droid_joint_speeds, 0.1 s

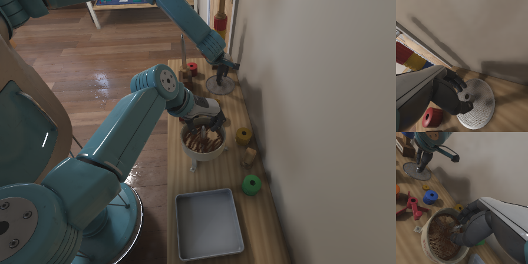R joints 90 -7 -92 73 -132 67 -117, 535 151 123, 0 0 -100, 91 42 0, 36, tips 15 21 124, 24 72 126, 6 72 125. L joints 104 44 -132 74 65 -66 119, 577 469 38, 0 0 -100, -26 -97 0, 35, tips 15 -22 124, 24 -72 125, 6 -72 125. Torso joints 255. Base. Camera 562 -191 586, -7 58 -81, 99 11 -1

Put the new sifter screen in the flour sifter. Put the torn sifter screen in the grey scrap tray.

[-0.20, -0.03, -0.14, -0.14, -0.16, -0.19, 0.05, 0.62, 0.000, 0.000, 0.000, 0.000, 0.000, 0.000, 0.000, 0.000, 0.000, -0.31, -0.03, 0.31, -0.17, -0.14, -0.05, -0.06, 0.63, 0.000, 0.000, 0.000, 0.000, 0.000, 0.000, 0.000, 0.000, 0.000, 0.004, 0.000, 0.000, 0.00]
